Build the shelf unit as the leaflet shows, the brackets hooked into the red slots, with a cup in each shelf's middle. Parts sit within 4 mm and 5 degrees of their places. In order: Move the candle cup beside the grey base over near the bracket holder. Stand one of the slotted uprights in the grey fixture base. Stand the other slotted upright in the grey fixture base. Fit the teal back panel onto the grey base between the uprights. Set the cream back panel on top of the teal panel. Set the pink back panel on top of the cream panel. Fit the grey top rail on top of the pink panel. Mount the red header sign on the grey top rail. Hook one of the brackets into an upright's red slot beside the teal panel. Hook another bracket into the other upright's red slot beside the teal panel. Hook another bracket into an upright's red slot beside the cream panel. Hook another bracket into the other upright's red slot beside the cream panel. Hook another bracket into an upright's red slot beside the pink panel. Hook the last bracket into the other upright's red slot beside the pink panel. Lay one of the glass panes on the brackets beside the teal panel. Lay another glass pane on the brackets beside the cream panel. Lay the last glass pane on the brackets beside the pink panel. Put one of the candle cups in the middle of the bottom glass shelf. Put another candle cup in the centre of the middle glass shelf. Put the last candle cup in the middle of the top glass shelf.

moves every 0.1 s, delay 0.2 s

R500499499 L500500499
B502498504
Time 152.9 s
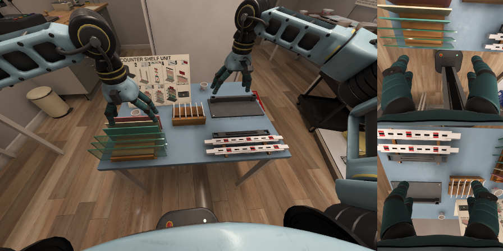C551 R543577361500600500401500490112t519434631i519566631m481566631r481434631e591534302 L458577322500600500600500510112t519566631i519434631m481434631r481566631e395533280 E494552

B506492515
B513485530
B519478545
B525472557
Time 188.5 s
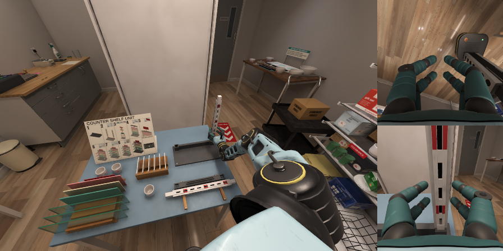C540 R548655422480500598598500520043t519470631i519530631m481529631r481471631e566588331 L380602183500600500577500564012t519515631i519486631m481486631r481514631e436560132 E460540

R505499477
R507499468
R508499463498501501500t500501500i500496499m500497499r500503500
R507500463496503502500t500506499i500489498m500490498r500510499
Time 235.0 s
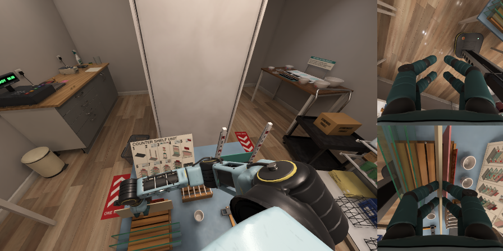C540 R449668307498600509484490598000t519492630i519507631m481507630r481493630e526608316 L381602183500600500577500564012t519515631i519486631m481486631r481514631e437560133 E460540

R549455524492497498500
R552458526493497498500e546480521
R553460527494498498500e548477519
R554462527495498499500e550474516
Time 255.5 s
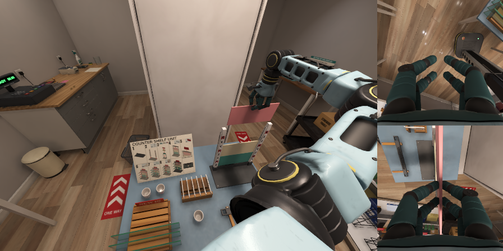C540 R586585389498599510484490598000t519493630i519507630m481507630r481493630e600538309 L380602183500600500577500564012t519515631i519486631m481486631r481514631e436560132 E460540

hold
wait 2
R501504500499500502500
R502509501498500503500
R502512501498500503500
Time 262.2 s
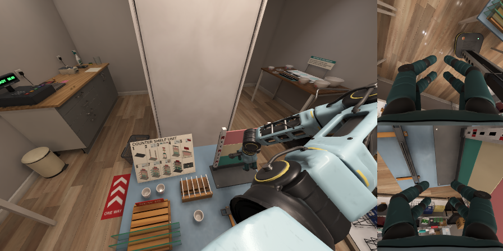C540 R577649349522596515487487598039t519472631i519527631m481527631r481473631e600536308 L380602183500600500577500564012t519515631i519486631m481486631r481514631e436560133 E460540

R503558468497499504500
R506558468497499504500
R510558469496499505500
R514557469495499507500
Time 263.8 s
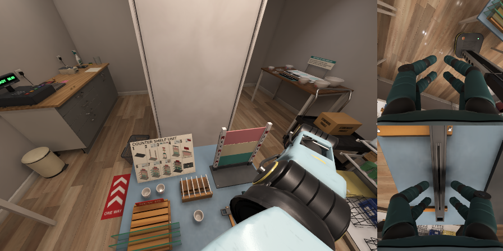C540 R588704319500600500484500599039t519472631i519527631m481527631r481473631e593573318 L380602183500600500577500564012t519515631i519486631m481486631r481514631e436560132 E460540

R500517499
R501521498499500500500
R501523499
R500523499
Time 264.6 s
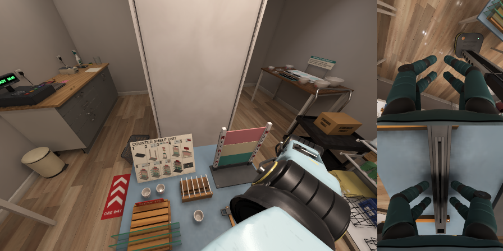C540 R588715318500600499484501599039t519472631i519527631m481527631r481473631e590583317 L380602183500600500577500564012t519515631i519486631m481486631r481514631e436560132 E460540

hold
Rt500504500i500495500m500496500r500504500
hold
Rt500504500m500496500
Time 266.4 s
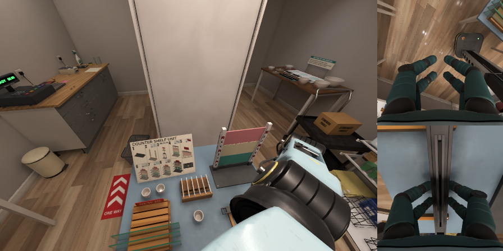C540 R588711319500600499484501599025t519480630i519521631m481521631r481480630e590582318 L380602183500600500577500564012t519515631i519486631m481486631r481514631e435560132 E460540

R484441531506499495500
R485440533505499495500
R489438533505499496500
R493437533504499496500e512455483
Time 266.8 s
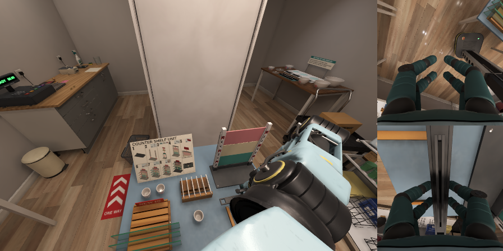C540 R584693328505600505483496598025t519480630i519521631m481521631r481480630e595565319 L380602183500600500577500564012t519515631i519486631m481486631r481514631e436560132 E460540

R496436533503499497500e512456478
R499436533502499498500e510457476
R502435532e506458477
R505435532501500499500
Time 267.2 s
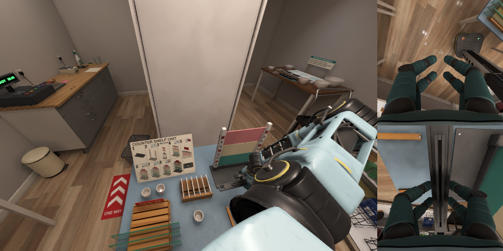C540 R582673339510599510482492598025t519480630i519521631m481521631r481480630e599550314 L380602183500600500577500564012t519515631i519486631m481486631r481514631e436560132 E460540

R507435532501500500500
R509435532
R511435533499500502500
R512436533
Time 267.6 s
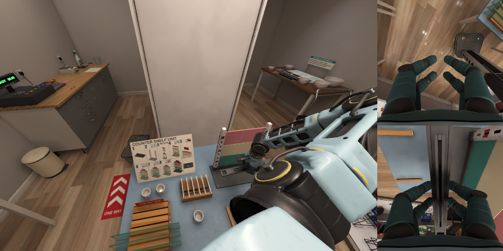C540 R584652349511599511482491598025t519480630i519521631m481521631r481480630e601536306 L380602183500600500577500564012t519515631i519486631m481486631r481514631e436560132 E460540

R512437535498500503500
R512438537497501503500
R511441541496501504500
R507445545495501505500
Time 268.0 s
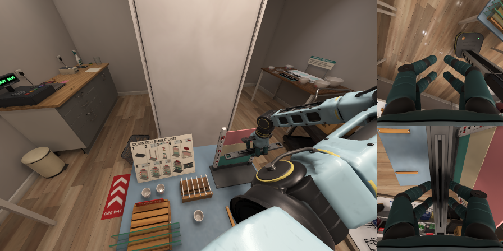C540 R588631361509599509482493598025t519480630i519521631m481521631r481480630e601529299 L380602183500600500577500564012t519515631i519486631m481486631r481514631e436560132 E460540

R500454552495501506500
R492465557495501506500
R485481553
R483493543498501503500
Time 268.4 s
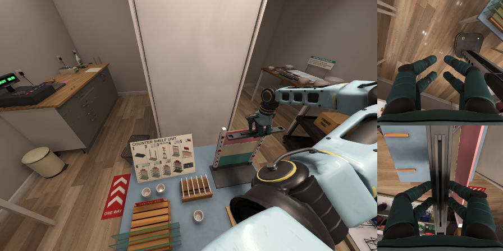C540 R590613376503600503483497599025t519480630i519521631m481521631r481480630e601531302 L380602183500600500577500564012t519515631i519486631m481486631r481514631e435560133 E460540

R487500526499501501500
R493501512
hold
hold
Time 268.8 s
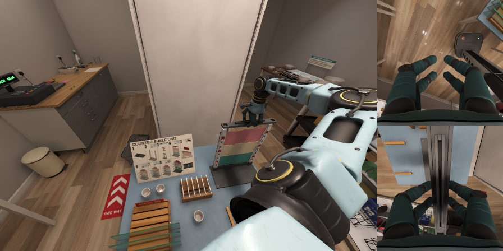C540 R586610389500600500484500599025t519480630i519521631m481521631r481480630e598542313 L380602183500600500577500564012t519515631i519486631m481486631r481514631e436560132 E460540

hold
hold
hold
R502504500
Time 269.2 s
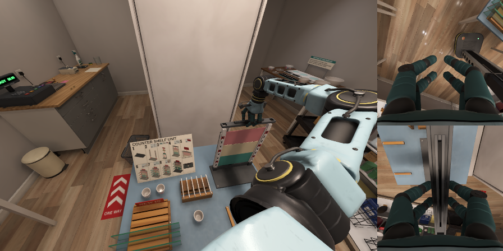C540 R585610390500600500484500599025t519480630i519521631m481521631r481480630e597544315 L380602183500600500577500564012t519515631i519486631m481486631r481514631e436560132 E460540

R503508500500500499500
R503511500
R501510500
R500509499
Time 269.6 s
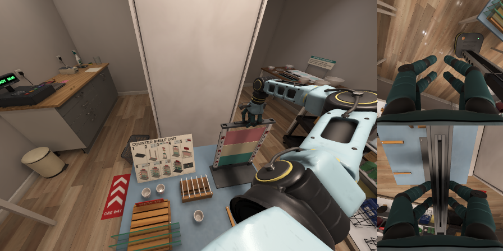C540 R586612390501600500484500599025t519480630i519521631m481521631r481480630e597544315 L380602183500600500577500564012t519515631i519486631m481486631r481514631e436560132 E460540

R500508499
hold
R500502499500500500500
hold
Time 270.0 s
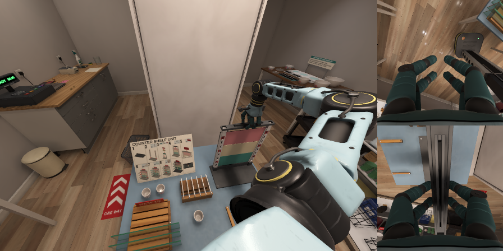C540 R586615390501600500484500599025t519480630i519521631m481521631r481480630e597545315 L380602183500600500577500564012t519515631i519486631m481486631r481514631e436560132 E460540

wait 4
R500498498
hold
hold
hold
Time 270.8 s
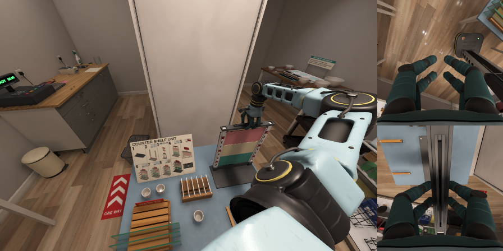C540 R586616390501600500484500599025t519480630i519521631m481521631r481480630e597545316 L380602183500600500577500564012t519515631i519486631m481486631r481514631e436560132 E460540

R500505499
R500512499
R500515499t500519492r500532483
R500513499
R499508499
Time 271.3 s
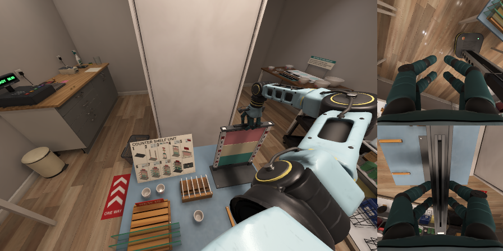C540 R586617390501600500484500599025t519480630i519521631m481521631r481480630e597546316 L380602183500600500577500564012t519515631i519486631m481486631r481514631e436560132 E460540

hold
hold
hold
hold
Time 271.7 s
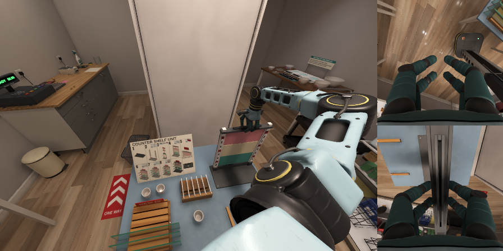C540 R586621390501600500484500599025t519480630i519521631m481521631r481480630e596547316 L380602183500600500577500564012t519515631i519486631m481486631r481514631e436560132 E460540

R500500499t500515495i500474488m500475489r500525489
Rt500505498i500491497m500491497r500509497
Rt500499500i500501500m500501500r500499500
Rt500497500i500503500m500503500r500497500
Rt500496500i500505500m500504500r500496500
hold
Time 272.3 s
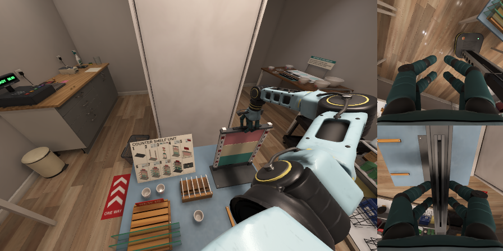C540 R586621390501600500484500599028t519478630i519522631m481523631r481478630e596547317 L380602183500600500577500564012t519515631i519486631m481486631r481514631e436560132 E460540

hold
Rt500498500i500502500m500502500r500497500
R500498499t500498501m500502500
R500491499t500498501i500501500
R500483499i500501500
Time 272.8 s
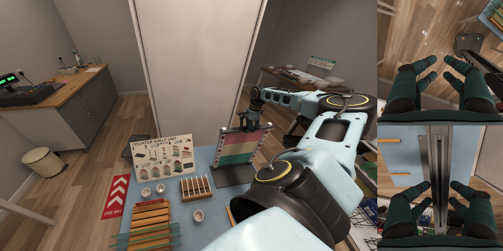C540 R586621390501600500484500599036t519474630i519527631m481526631r481475631e596547316 L380602183500600500577500564012t519515631i519486631m481486631r481514631e436560132 E460540

R500472499m500501500
R498463497t500506500i500494500m500495500r500505500
R489458488t500512500i500488500m500489500r500511500
R477458478t500512500i500488500m500489500
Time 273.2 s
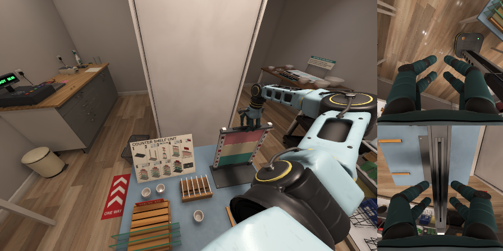C540 R586617390501600500484500599039t519472631i519528631m481527631r481473631e597546316 L380602183500600500577500564012t519515631i519486631m481486631r481514631e436560132 E460540

R464463469t500502500i500497500m500497500r500503500
R453472463500500501500t500509497i500486495m500486496r500514496
R445486462501500501500t500503499i500496499m500497499r500503499
R441499464501500502500t500511496i500485494m500486495r500514495
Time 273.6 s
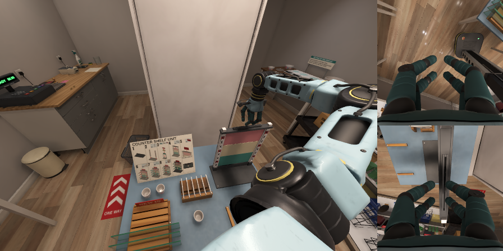C540 R580604385501600501484500599018t519483631i519517631m481518631r481482631e598539311 L380602183500600500577500564012t519515631i519486631m481486631r481514631e435560132 E460540

R439512468t500499502i500503502m500502502r500498502
R439520471501500502500t500503500i500495499m500494499r500506499
R439527473t500495502i500506503m500506503r500494503
R440531475501499502500t500497501i500505502m500504502r500496502
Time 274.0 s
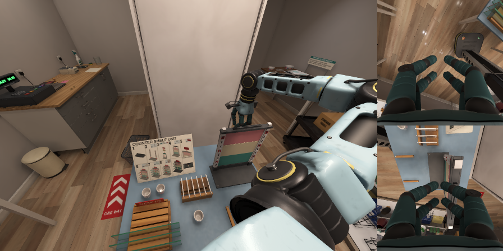C540 R562601374501600502484498599001t519490629i519508628m481509628r481491628e599535307 L380602183500600500577500564012t519515631i519486631m481486631r481514631e436560133 E460540

R441535476501499502500
R442537477
R444539478501500502500
R445540479
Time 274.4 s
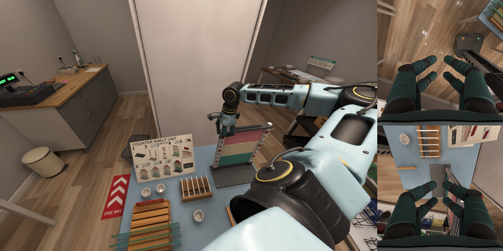C540 R542611365500600504484496599011t519486631i519513630m481513631r481487631e597540313 L380602183500600500577500564012t519515631i519486631m481486631r481514631e436560132 E460540

R446541480502500502500
R446541480
R447542480502500501500e467564518
R447543481502500501500e462560514
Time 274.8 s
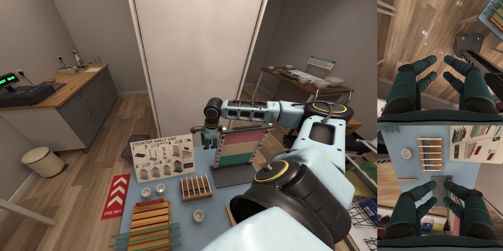C540 R523624359499600504484495599012t519486631i519514631m481514631r481486631e592557323 L380602183500600500577500564012t519515631i519486631m481486631r481514631e436560132 E460540

R447543481
R448544481502500501500
R449545481503500501500
R450546481
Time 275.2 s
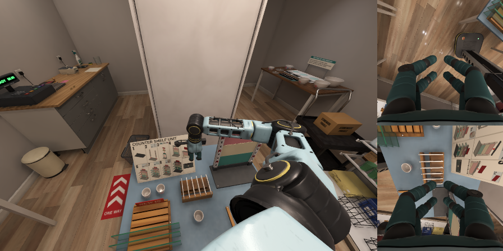C540 R506638353498600506484494599012t519486631i519514631m481514631r481486631e580578328 L380602183500600500577500564012t519515631i519486631m481486631r481514631e436560132 E460540

R451546480
R451546480502500501500
R451546480
R452546480503500501500
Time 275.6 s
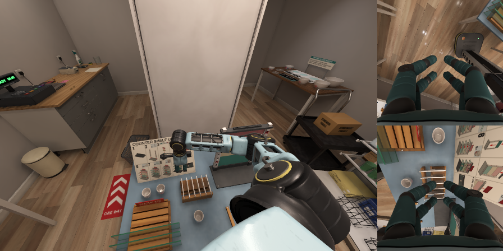C540 R489653347498600508484492598012t519486631i519514631m481514631r481486631e565593328 L380602183500600500577500564012t519515631i519486631m481486631r481514631e436560132 E460540

R453546479
R453547478503500500500
R454547477e448517481
R455546475503499501500
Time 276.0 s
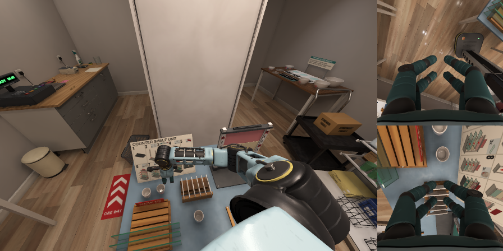C540 R472668340498599510485490598012t519486631i519514631m481514631r481486631e549604324 L380602183500600500577500564012t519515631i519486631m481486631r481514631e436560132 E460540

R456545472
R458543470503500501500
R464538472
R473530476
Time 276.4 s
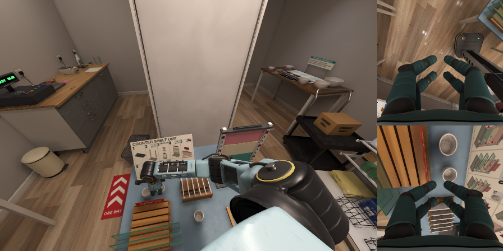C540 R456684332498599512484488598012t519486631i519514631m481514631r481486631e531609317 L380602183500600500577500564012t519515631i519486631m481486631r481514631e437560132 E460540

R484518484
hold
hold
hold
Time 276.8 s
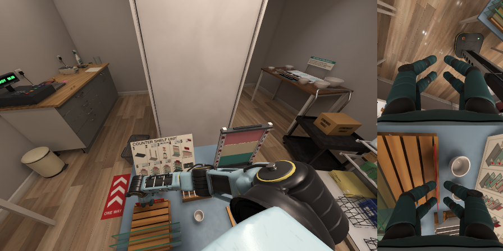C540 R446694324498599514485486598012t519486631i519514631m481514631r481486631e517610308 L381602183500600500577500564012t519515631i519486631m481486631r481514631e437560133 E460540

hold
hold
hold
hold
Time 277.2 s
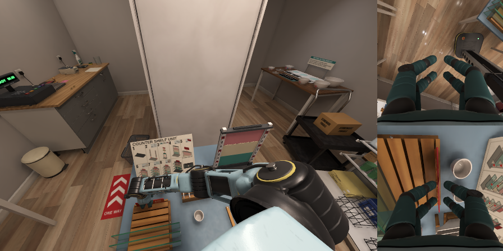C540 R445695323498599514485486598012t519486631i519514631m481514631r481486631e516610307 L381602183500600500577500564012t519515631i519486631m481486631r481514631e436560132 E460540

R503500501
hold
hold
hold
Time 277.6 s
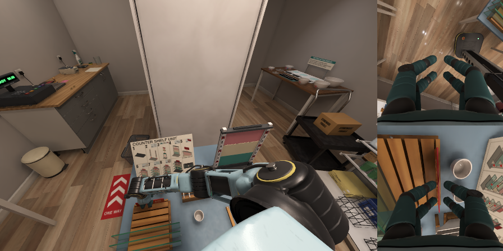C540 R445695324498599514485486598012t519486631i519514631m481514631r481486631e517610308 L381602183500600500577500564012t519515631i519486631m481486631r481514631e437560133 E460540

R501500500
hold
hold
R501505500501499500500
R501511499502499500500
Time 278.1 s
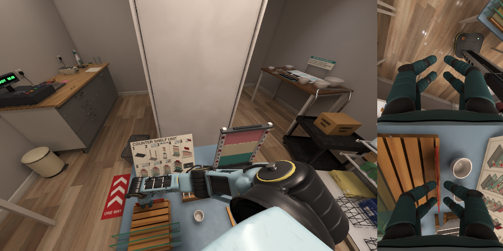C540 R445695324498599514485486598012t519486631i519514631m481514631r481486631e517610308 L381602183500600500577500564012t519515631i519486631m481486631r481514631e437560132 E460540

R501518499
R502522499
R501521499501500501500
R501517500
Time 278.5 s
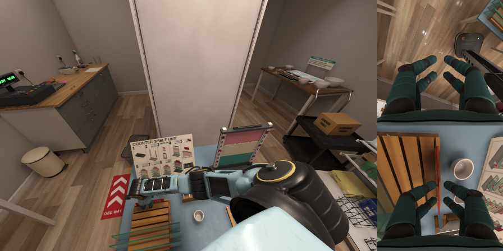C540 R445698324498599515484484597012t519486631i519514631m481514631r481486631e515610306 L381602183500600500577500564012t519515631i519486631m481486631r481514631e436560132 E460540

R501510500
hold
R502501500
Rt500505500i500496500m500495500r500505500
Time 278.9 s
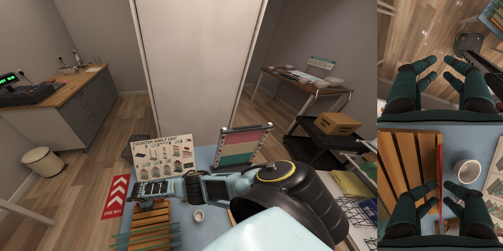C540 R445705324497599516484484597012t519486631i519514631m481514631r481486631e511610302 L381602183500600500577500564012t519515631i519486631m481486631r481514631e437560133 E460540

hold
Rt500505500i500496500m500495500
Rt500505500i500496500m500495500r500505500
Rt500505500i500496500m500495500r500505500
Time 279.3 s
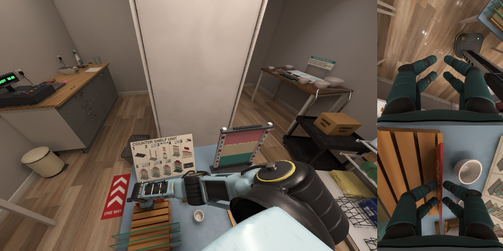C540 R445705324497599516484484597007t519489631i519512631m481511631r481489631e511610302 L381602183500600500577500564012t519515631i519486631m481486631r481514631e437560132 E460540

Rt500503500i500496500m500499500r500505500
Ri500499499m500497498r500502499
Rt500509495i500486493m500484492r500513493
Rt500517490i500475485m500472484r500525485
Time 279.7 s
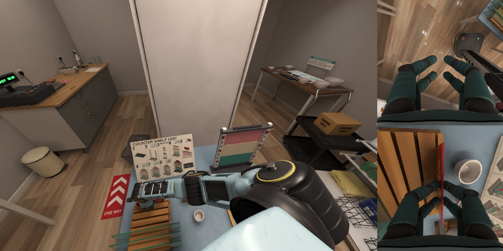C540 R445705324497599516484484597001t519493632i519509631m481509632r481492632e511610302 L381602183500600500577500564012t519515631i519486631m481486631r481514631e437560133 E460540

Rt500522486i500468479m500466477r500531478
R501498500
R501493500
R501485500
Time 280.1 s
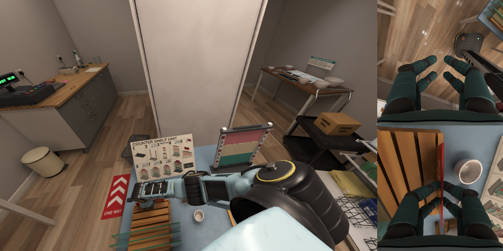C540 R445705323497599516484484597000t519494630i519507630m481507631r481494630e511610302 L381602183500600500577500564012t519515631i519486631m481486631r481514631e437560133 E460540

R501472500t500520488
R502459501e522499522
R506449504e525496527
R511443509499500499500e527493530
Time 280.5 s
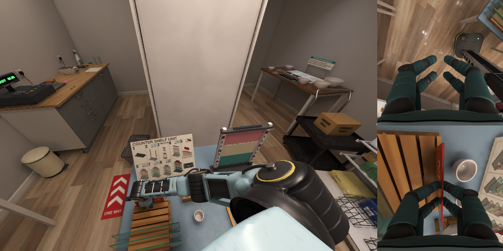C540 R445699323497599516484484597000t519495630i519507630m481507631r481494630e514611304 L381602183500600500577500564012t519515631i519486631m481486631r481514631e437560133 E460540

R520443517498499499500
R529444524496499498500
R538447527496499498500
R544449528496499497500
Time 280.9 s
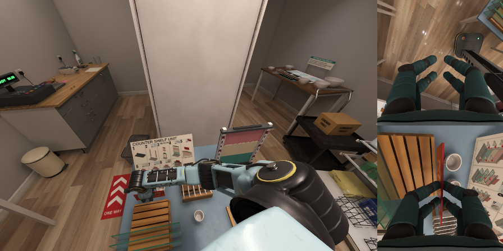C540 R449681327497599515483485597000t519495630i519507630m481507631r481494630e524609314 L381602183500600500577500564012t519515631i519486631m481486631r481514631e437560132 E460540

R547451526496499498500
R549453524496499497500
R551454523496499498500
R553455522496499498500e546475518
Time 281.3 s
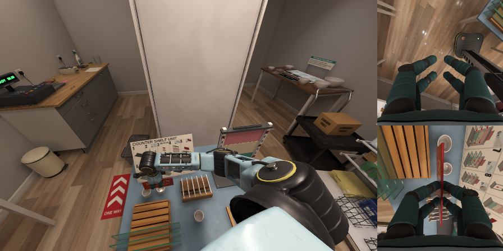C540 R462665335499599511482489598000t519495630i519507630m481507631r481494630e538605323 L381602183500600500577500564012t519515631i519486631m481486631r481514631e436560132 E460540

R555456521496499498500
R556457520497499498500
R556458519497499498500
R557459519497499498500
